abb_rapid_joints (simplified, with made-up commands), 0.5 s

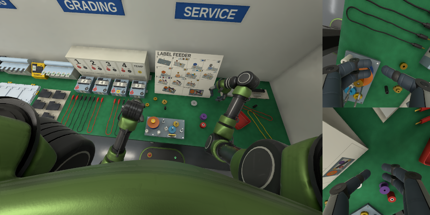R joints 20 12 109 40 -105 121, 524 -311 106, 0 0 -100, -57 -82 0, 23, tips 0 -21 145, 12 20 146, -12 19 146. L joints -21 -21 142 -21 -87 -150, 347 160 101, -1 -1 -100, 97 24 -1, 18, tips 0 18 130, 12 -17 130, -12 -17 131. Torso joints 602. Base. Camera 93 5 785, 42 4 -91, 10 -100 0
T_ROB_R: MoveAbsJ [20.3,12.1,109.1,40.1,-104.8,121.2], v10, fine, tool0;
T_ROB_R: g_MoveTo 23.2;
T_ROB_R: Set_thumb [0.0,-20.7,145.2];
T_ROB_R: Set_index [11.5,19.7,146.3];
T_ROB_R: Set_middle [-11.5,19.5,146.3];
T_ROB_L: MoveAbsJ [-21.0,-21.1,142.4,-21.3,-87.2,-150.2], v10, fine, tool0;
T_ROB_L: g_MoveTo 18.1;
T_ROB_L: Set_thumb [0.0,18.5,129.9];
T_ROB_L: Set_index [11.5,-16.8,130.4];
T_ROB_L: Set_middle [-11.5,-16.7,130.7];
Set_torso [601.8];
Set_base [0.0,0.0,0.0];

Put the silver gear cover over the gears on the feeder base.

T_ROB_R: MoveAbsJ [23.4,19.5,98.5,40.1,-103.4,118.0], v150, fine, tool0;
T_ROB_R: g_MoveTo 13.6;
T_ROB_R: Set_thumb [0.0,-13.9,143.9];
T_ROB_R: Set_index [11.5,14.0,145.0];
T_ROB_R: Set_middle [-11.5,13.8,145.0];
T_ROB_L: MoveAbsJ [-13.0,-24.2,141.4,-20.9,-83.1,-150.3], v100, fine, tool0;
T_ROB_L: g_MoveTo 18.0;
T_ROB_L: Set_thumb [0.0,18.1,129.7];
T_ROB_L: Set_index [11.5,-16.7,130.5];
T_ROB_L: Set_middle [-11.5,-16.7,130.8];
Set_base [-0.1,0.0,0.0];
